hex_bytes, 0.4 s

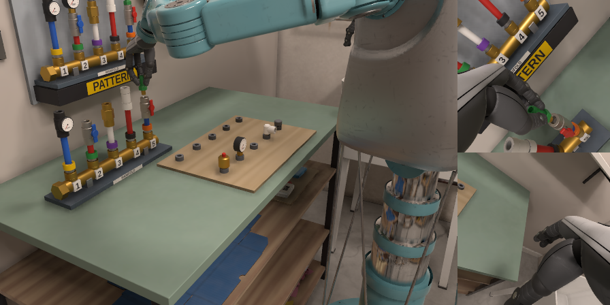R 420 269 1367, 0 100 0, -64 0 77, 96, tips 15 -12 123, 21 106 124, 4 106 125. L -235 311 1133, -1 100 0, 77 1 -64, 5, tips 15 -36 124, 21 -55 125, 3 -56 125. Base. Camera 529, 0 42 91, 100 1 0

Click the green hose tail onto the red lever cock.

80080080080080080000080080080080080080080080080081980A87B85B7FA7E2FFF800800800800800800800800800800800800
